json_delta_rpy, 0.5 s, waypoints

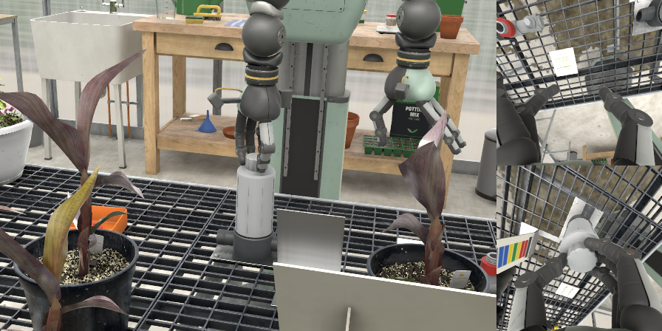R 555 -4 950, -1 -1 -100, -85 -52 2, 35, tips 0 -23 143, 23 16 144, 0 29 147, -23 17 144. L 460 259 984, 0 0 -100, -27 -96 0, 59, tips 0 39 145, 23 -102 129, 0 -37 147, -23 -102 129. Base. Camera 1621 218 1337, -92 -20 -34, -23 97 4

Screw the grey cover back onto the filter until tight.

{"right": {"position": {"x": 0.8, "y": -1.9, "z": -1.2}, "rotation": {"roll": -0.2, "pitch": -0.9, "yaw": -67.3}, "grip": 0.16, "thumb": {"thumb_x": 0.0, "thumb_y": 28.1, "thumb_z": -12.0}, "index": {"index_x": 0.0, "index_y": -8.1, "index_z": -2.8}, "middle": {"middle_x": 0.0, "middle_y": -27.9, "middle_z": -8.0}, "ring": {"ring_x": 0.0, "ring_y": -9.5, "ring_z": -2.8}}, "left": {"position": {"x": 0.3, "y": -0.4, "z": 0.0}, "thumb": {"thumb_x": 0.0, "thumb_y": 0.0, "thumb_z": -0.4}, "index": {"index_x": 0.0, "index_y": -0.1, "index_z": -0.1}, "middle": {"middle_x": 0.0, "middle_y": -1.0, "middle_z": -0.1}, "ring": {"ring_x": 0.0, "ring_y": -0.1, "ring_z": -0.1}}, "base": {"forward": -0.2, "left": 0.0, "turn_left": 0.0}}
